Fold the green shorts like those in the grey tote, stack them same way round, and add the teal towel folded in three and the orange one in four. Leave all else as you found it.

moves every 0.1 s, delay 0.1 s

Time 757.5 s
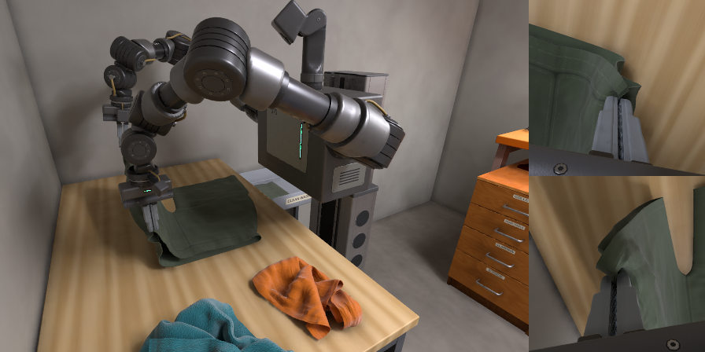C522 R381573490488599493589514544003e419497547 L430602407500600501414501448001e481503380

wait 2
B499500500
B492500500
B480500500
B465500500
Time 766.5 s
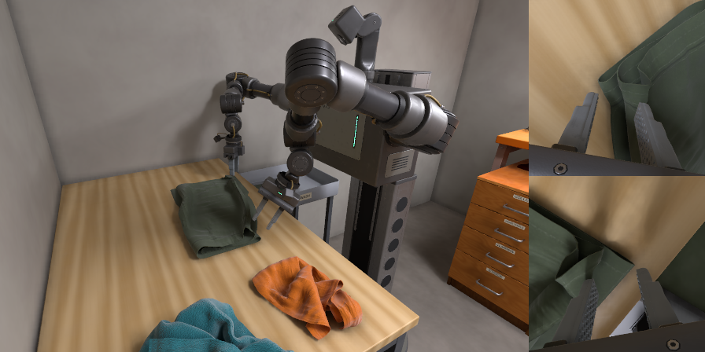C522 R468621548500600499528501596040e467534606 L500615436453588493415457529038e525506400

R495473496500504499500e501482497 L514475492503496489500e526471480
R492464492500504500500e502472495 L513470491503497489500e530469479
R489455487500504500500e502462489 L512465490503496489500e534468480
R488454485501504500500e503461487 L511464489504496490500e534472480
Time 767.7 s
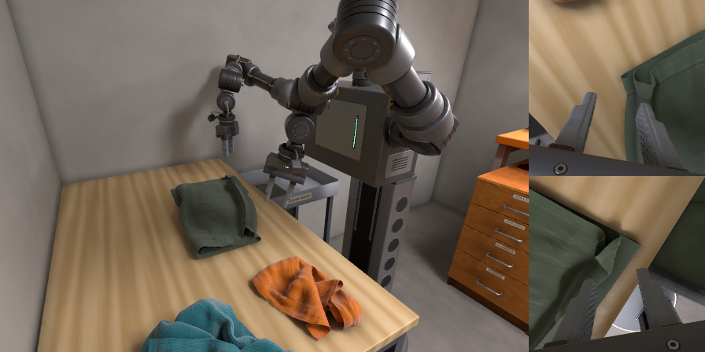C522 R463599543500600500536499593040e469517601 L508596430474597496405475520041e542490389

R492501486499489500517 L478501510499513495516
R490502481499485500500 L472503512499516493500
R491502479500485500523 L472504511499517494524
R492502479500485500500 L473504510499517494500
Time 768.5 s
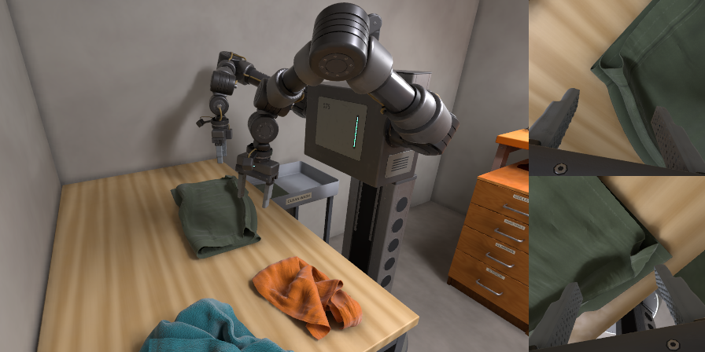C522 R456600528500600501502499600080e460513584 L489599438489599501418490556080e531498398

R491506477499485500508 L474508506498517494509
R491507477499485500500 L475509506498517495500e484509528
R491509475500485500505 L474511506499517495505
R490516472500485501500 L471519505499517497500e481523522
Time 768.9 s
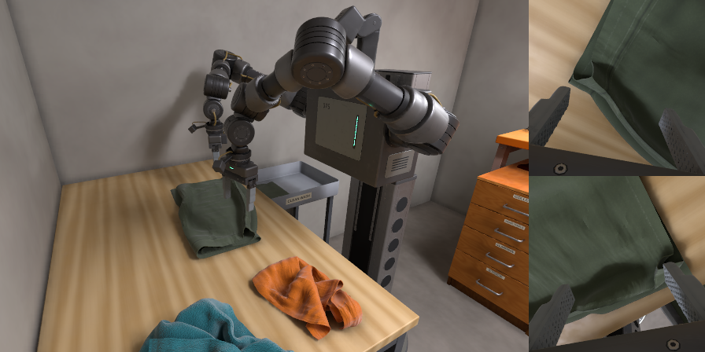C522 R453603519501600500481500598095e456513575 L478603441498600500433498574095e524502409

R489525469500484501505 L469527504500518499505e479535516
R490533472499484500500 L473533502500518500500e480541511
R492536478499485500500 L479535501500517500500e484541506
R498532489500491500500 L490531502500512501500e488535501
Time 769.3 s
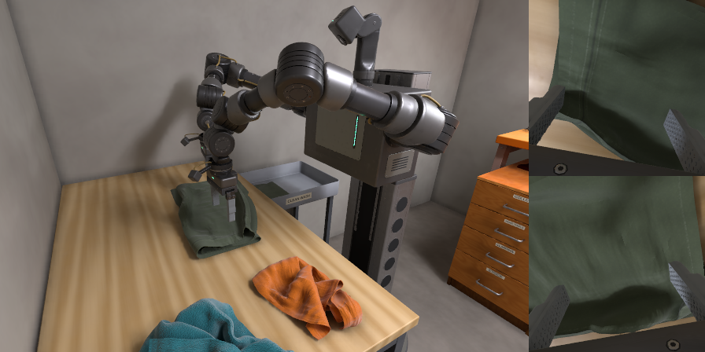C522 R448614508501600500460500592100e451519562 L467614442501600500453500588100e516517414

R503525498500496500500 L500526503e493525498
R508518503 L508519503
R511512506 L512513504
R513507507500500499500 L514507505
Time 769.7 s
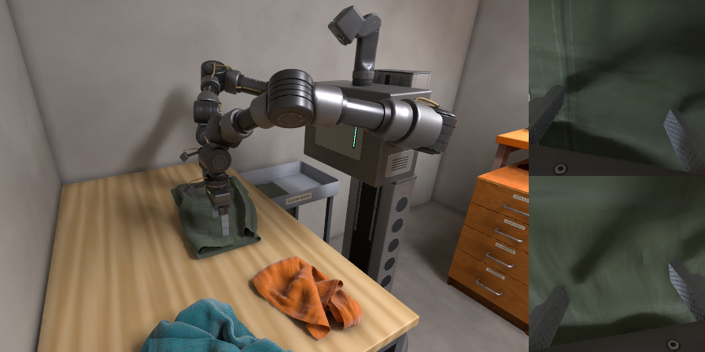C522 R450623507501600500455500589100e449524560 L467623443500600500460500592100e514524413

R514503508501501498500 L515503506
R516500509 L517500506
R519499510502500498500 L520499506
R520499512502500497500 L523500507
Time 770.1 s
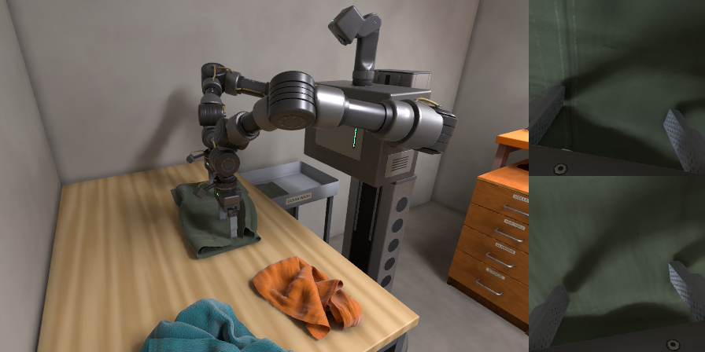C522 R455625510502600501455500589100e450525561 L473625445499600500460499592100e515524411

R521499512502500497500 L524500508
R521500512501500497500 L524500508
R522500512501500497500e502498503 L524500508
R522500513502500495500 L525500509
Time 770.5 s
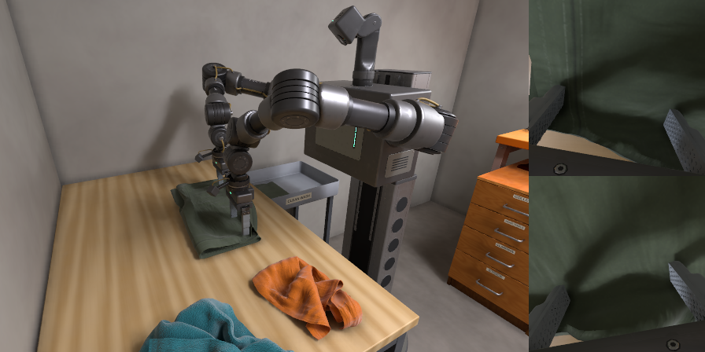C522 R463625514506600503455500589100e450525564 L482625448499600500460499592100e516523407

R523499513503500494500 L525500509
R525499514504500494500 L527500509
R525500514504500494500 L528500509
R525500514504500494500 L528500510
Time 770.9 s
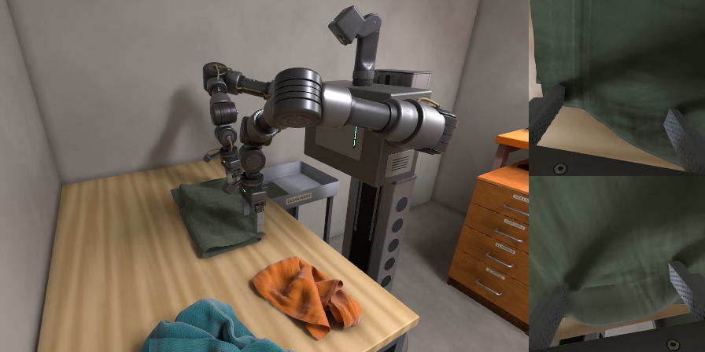C522 R473624520514599507455500589100e450525566 L493625452499600500460499592100e517522405

R523499512504500494500 L526500509e500496504
R517499509503500494500 L522500507e500496504
R512498507503500493500 L518498505
R506490504503500494500 L514490504
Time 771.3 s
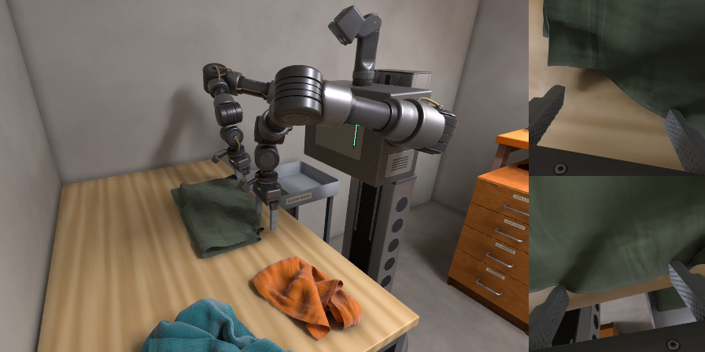C522 R481624524521597511455499589100e450526566 L502625455499600500460500592100e517521406

R502479501503500495500 L511478502
R498464498503500496500e507474503 L508463500
R497458498503500496500e510468503 L506457499
R498469498 L504468500
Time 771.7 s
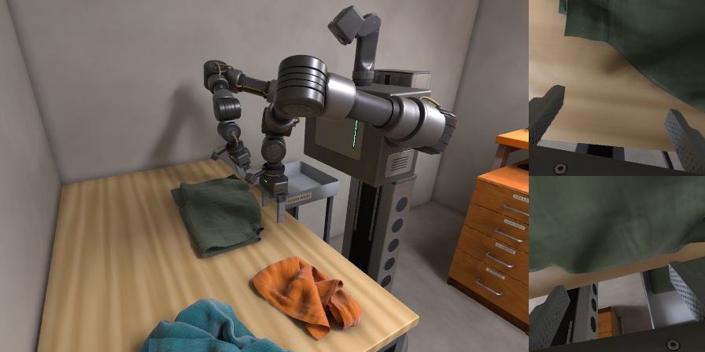C522 R482614525528595515455499589100e453517567 L507614456499600500460499592100e521511405

R499487499
L499499500
hold
hold
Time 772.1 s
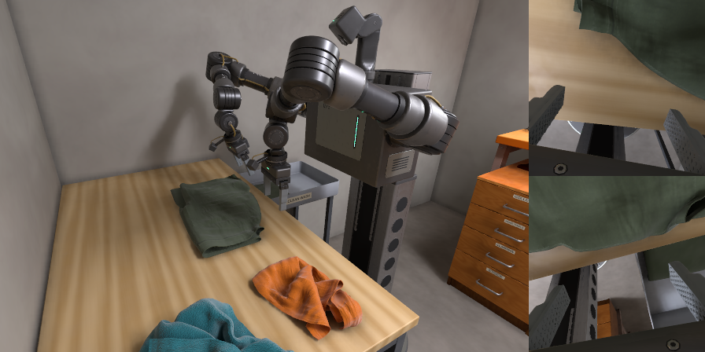C522 R481609524530594516455499589100e454515568 L508609456500600500460499592100e522508404

R498491482499499502495 L507488485500499500500
R494482465497499504490 L514476469499497500500
R493477453497499505500 L516470459500496500500
R494479451497499505489 L516472458500497499500
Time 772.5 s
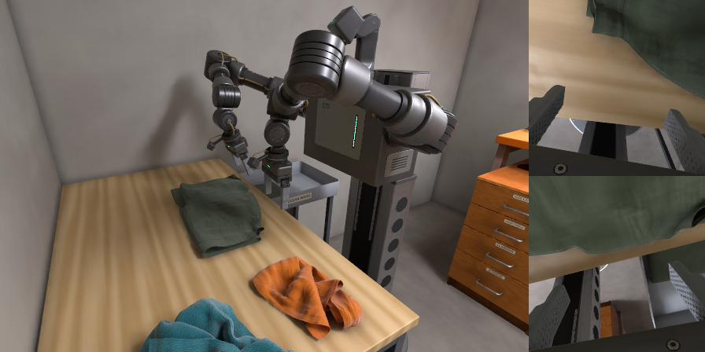C522 R479604516527595514454499589090e454510560 L511603449499600499458500591100e529502395

R494482452496498505500 L515474461500497499500e534479466
R494486454496498506495 L514475463500497499500
R495490454496499506500 L513478464500497500500
R497494453497499505497e506491461 L513481463499497500496
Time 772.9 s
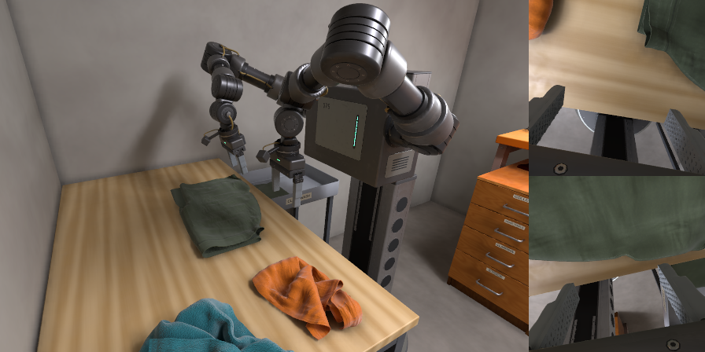C522 R477598497519598511452500588080e455505544 L516592433500600500454500589100e543495381

R498498451498499505500 L512485461499496499500
R498500450498499506497 L512486461500495499492
R500502449498500506500 L511487460500495500500
R501503447499500505497 L510488460500495500496e536496477
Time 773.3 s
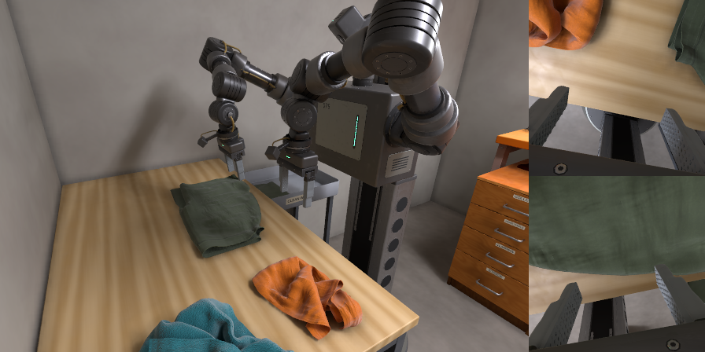C522 R476597477512599508451499587074e459503526 L521586418500600500449500586092e557494370

R502504446499500505500 L510489460499495500500
R502505447499500506497 L509490461499495500496
R502506450499500506500 L508490463500495500500
R502507453499500506497e523504456 L507491466500495499496
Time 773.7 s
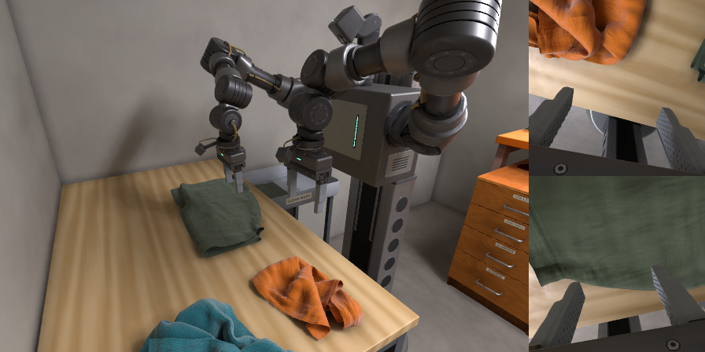C522 R476598459506600508452496587068e464505510 L524582404500600500444500583084e568493364

R502508458499500505500 L506492470500495500500
R502507463498499505500 L505493475499495500500
R502509469499499504500 L505494479499495500500
R502511473 L504494482499495500500
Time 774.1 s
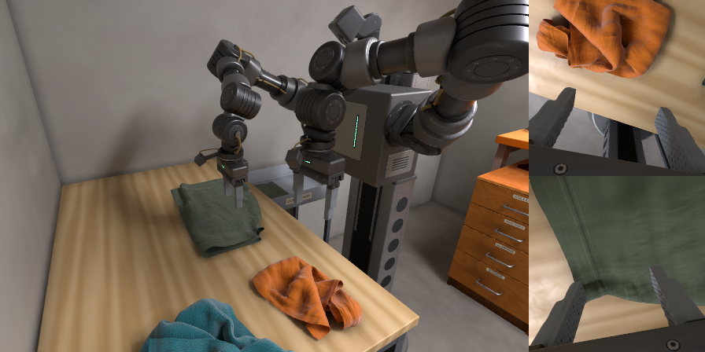C522 R477601440498600506451493587065e474508491 L527579390500600500437500578080e578494358

R502514476 L503495484500496500500e512497499
R502516478500500501500 L502496486500496500500e511494501
R501518481 L502496489500496500500e508493503
R502519485501500501500 L501496492500496500500e506494503
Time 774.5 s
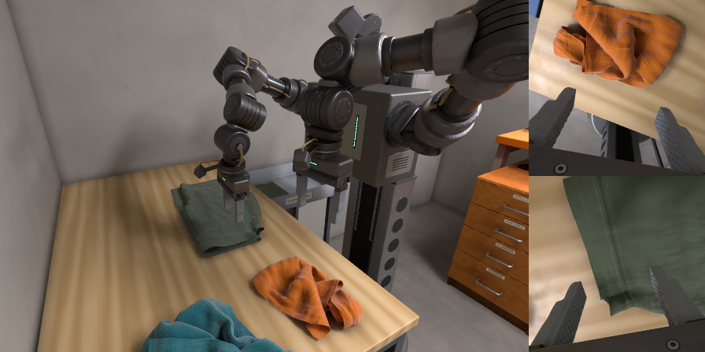C522 R478607430496600507451492587065e479514482 L528577384500600500433500574080e583493358

R501513491 L501498495
R501505496500500500500
hold
hold
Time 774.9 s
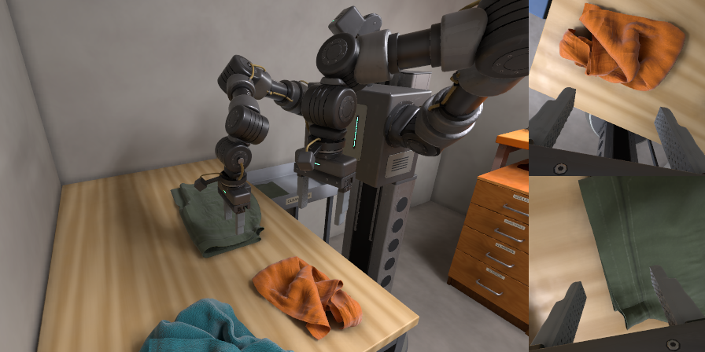C522 R478612426496600508451491587065e481517479 L529576382500600500431500572080e584492358

hold
hold
R500508501
R500517503
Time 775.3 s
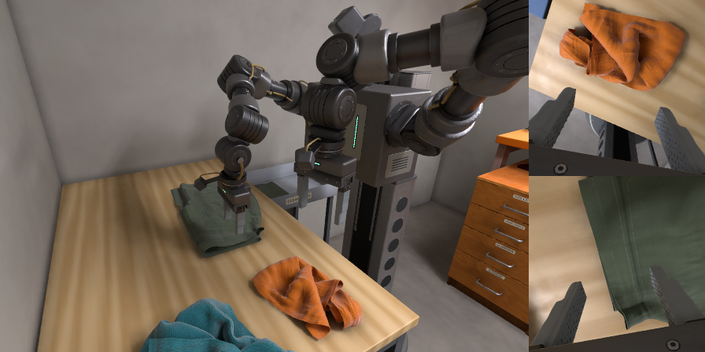C522 R478612427496600508451491587065e481518479 L529576382500600500431500572080e584492358

R500526504500501500500
R499528504
R499526504
R500522503
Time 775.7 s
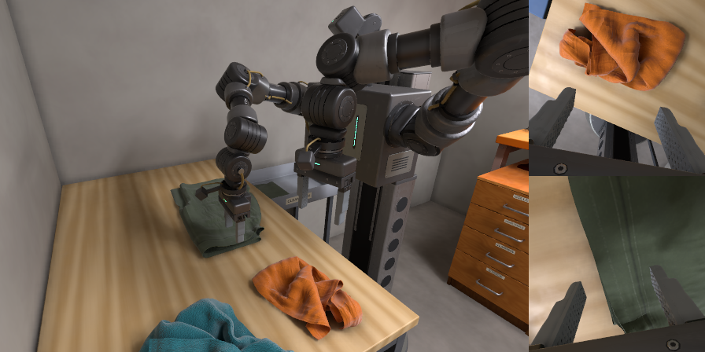C522 R478622428496600508452491587065e479525478 L528576382500600500431500572080e584492358

R501514502
hold
hold
hold
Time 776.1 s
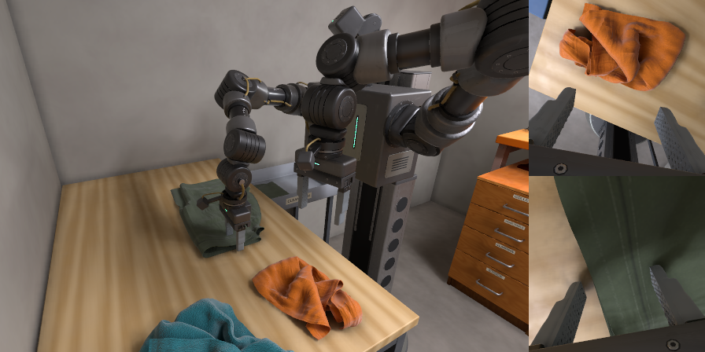C522 R478626429496600508452491587065e478527478 L529576382500600500431500572080e584492358

R500500500
R500501500
R500503500
R500503500
R500503501
R500503501
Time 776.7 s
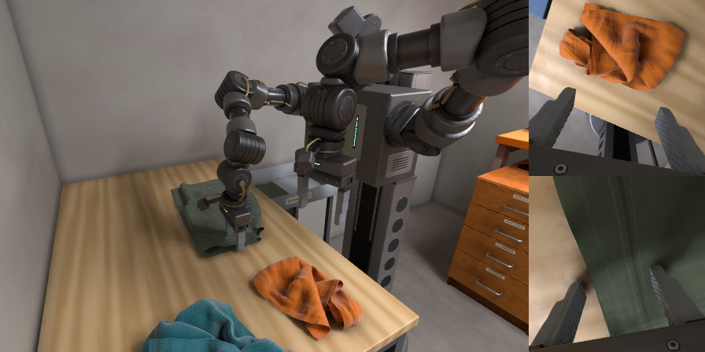C522 R478627429496600508452491587065e478528478 L529576382500600500431500572080e584492358

R500504500
R500504500
R499504501500500500493
R499503502
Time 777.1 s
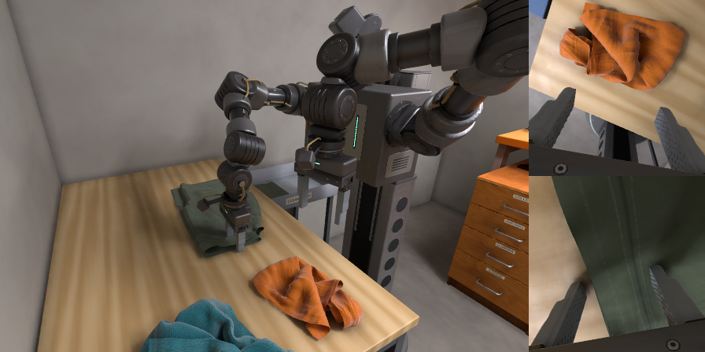C522 R478628429496600507452492587065e478529478 L529576382500600500431500572080e584492358

R498503503501500500486
R497502504
R497502504501500500490
R497503504
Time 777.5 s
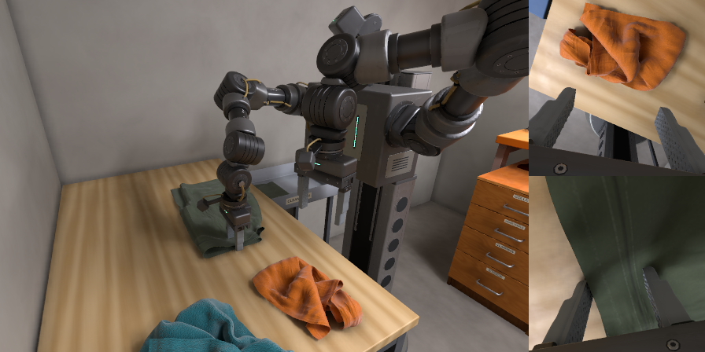C522 R478628429496600507452492587045e477529479 L529576382500600500431500572080e584492358

R498503503500500500494
R498502503
R499503503500500500492
R498503503
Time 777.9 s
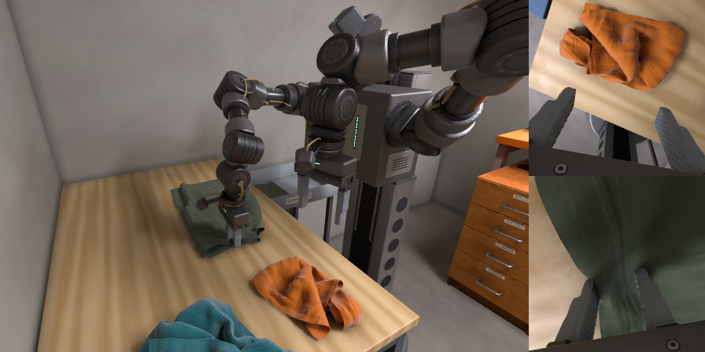C522 R477628431496600508452491587031e477528479 L529576382500600500431500572080e584492358

R499503502499500499492
R498503503
R499503502499500499492 L499500500
R499503503500500500500
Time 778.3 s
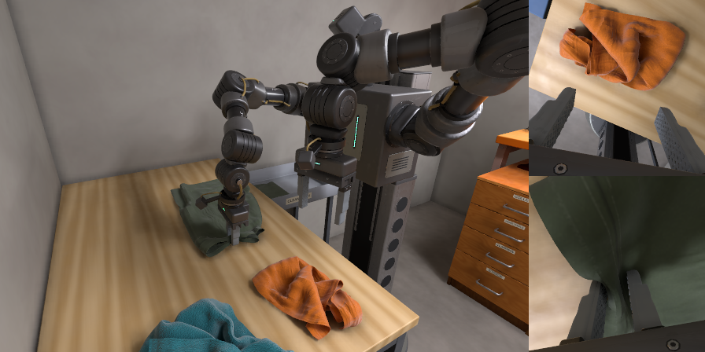C522 R476628432496600507452492587017e476528480 L529576382500600500431500572080e584492358

R498504504500500500492
R497504504
R498505504500500500495
R498504504500500500495
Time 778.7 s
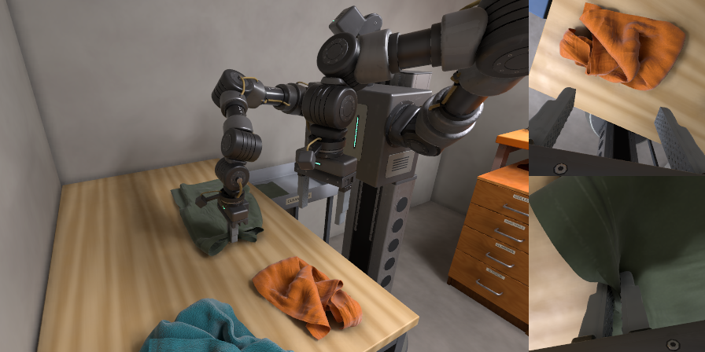C522 R476627433496600507452492587008e475527481 L529576382500600500431500572080e584492358

hold
R498504502
hold
hold
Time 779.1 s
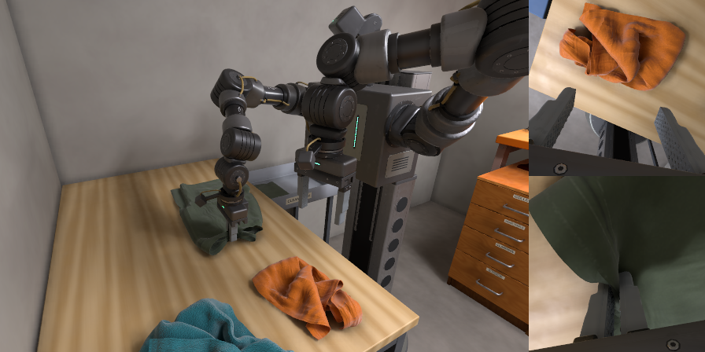C522 R475627433495600507452492587007e474527482 L529576382500600500431500572080e584492358

R500503501
hold
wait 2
R499496501500500499500
R499491502499500498500
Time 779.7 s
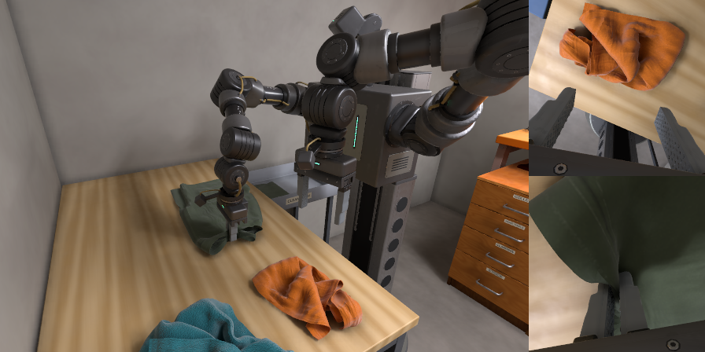C522 R475626433496600507452492587007e474527482 L529576382500600500431500572080e584492358

R498487504
R497484505498500499500
R497481506498500499500
R496479507498500498500
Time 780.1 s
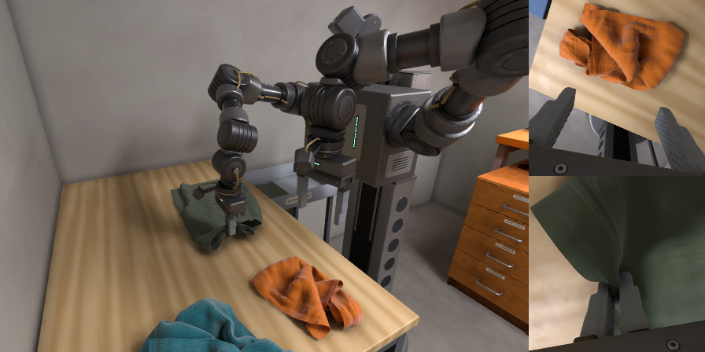C522 R474620435498600504452495588007e471522487 L528576382500600500431500572080e584492358

R495478509498500498500
R494476510497500498500
R493474513496500498500
R491471516496500497500
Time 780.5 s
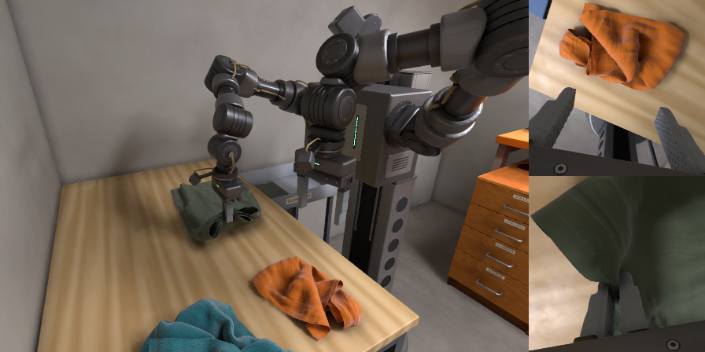C522 R472611439500600500452500588007e467516495 L528576382500600500431500572080e584492358

R490470519496500497500
R489471520496500497500
R488474521496500498500
R487476522496500498500e491484535
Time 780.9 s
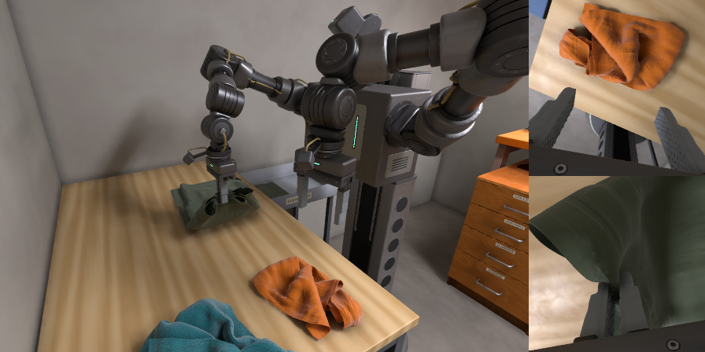C522 R468600447503600495452506587007e462509509 L528576382500600500431500572080e584492358

R487478524495500497500e490486539
R487480525495500496500
R485481527494500496500
R484482529493500496500
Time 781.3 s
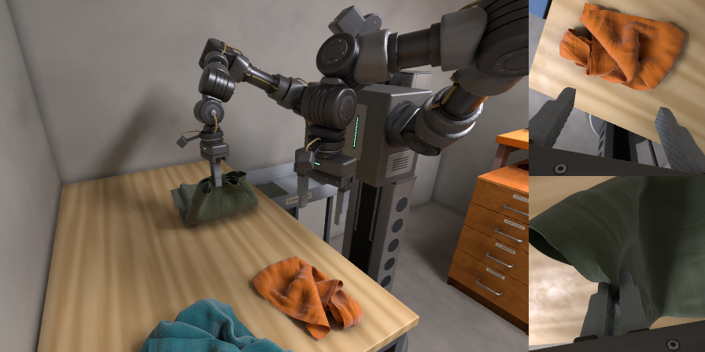C522 R462591457507599488452514587007e458504525 L528576382500600500431500572080e584492358

R483483531493500496500
R482486532494500496500
R481489532494500496500
R482493533493500496500
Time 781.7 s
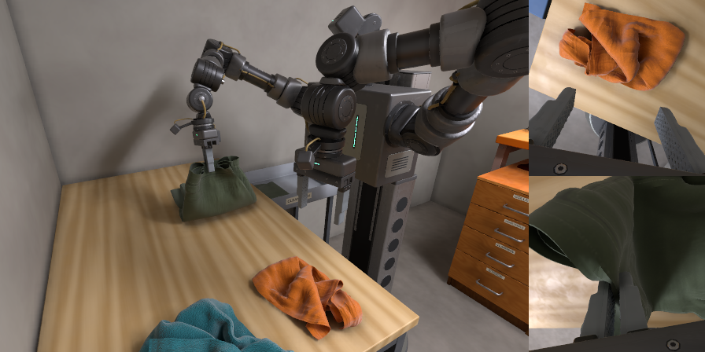C522 R455586469513597479453525585007e455505545 L528576382500600500431500572080e584492358

R482498533492500496500e498510549
R481503534491500495500e499514549
R481507534491500494500
R481510534491500494500
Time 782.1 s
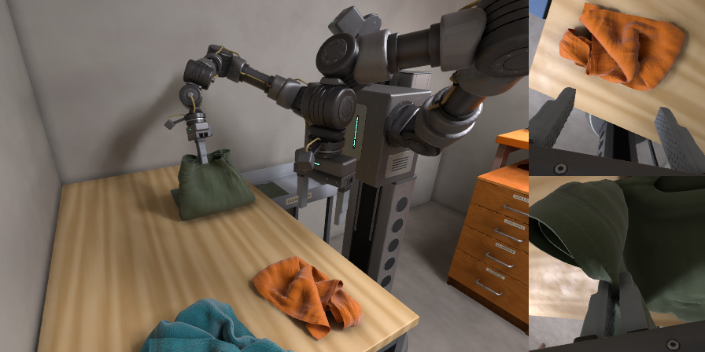C522 R448586483519593467455538581007e455510565 L528576382500600500431500572080e584492358

R480514535491500495500
R481516534490500495500
R483516531490501495500
R484516529491501495500
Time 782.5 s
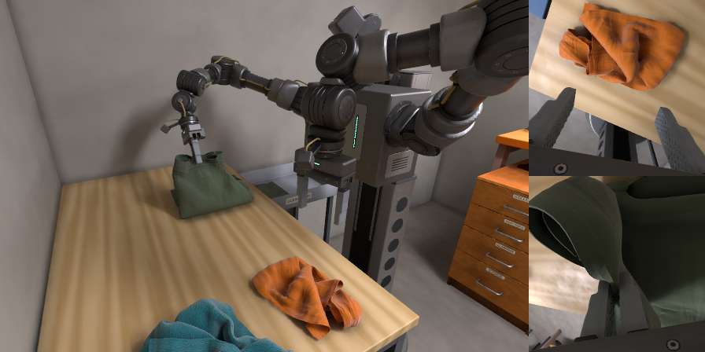C522 R441592497525586456459551575007e456520581 L528576382500600500431500572080e584492358

R486516525492500495500
R487518523492500496500
R488519521492500496500
R488521520493500496500
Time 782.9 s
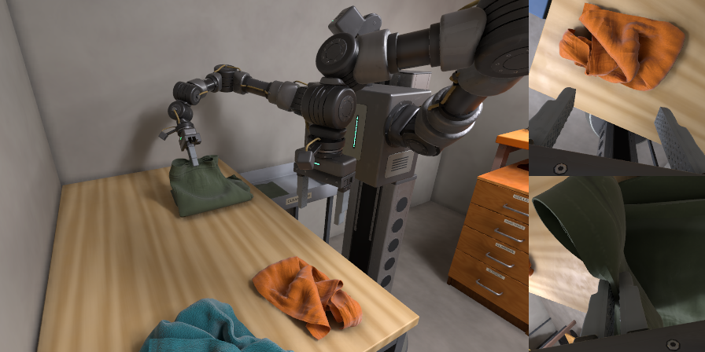C522 R436598505529580447461560570007e458526588 L528576382500600500431500572080e584492358

R489522519493500496500
R491522517493500496500
R492520515493500496500
R493519512493500496500
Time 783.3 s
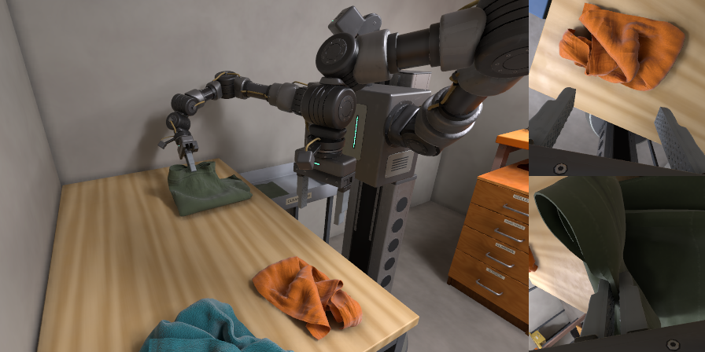C522 R431608513534572439466570563007e458535592 L528576382500600500431500572080e584492358

R494517511494500497500
R495516509495500498500
R496515508496501498500
R497515507496500498500
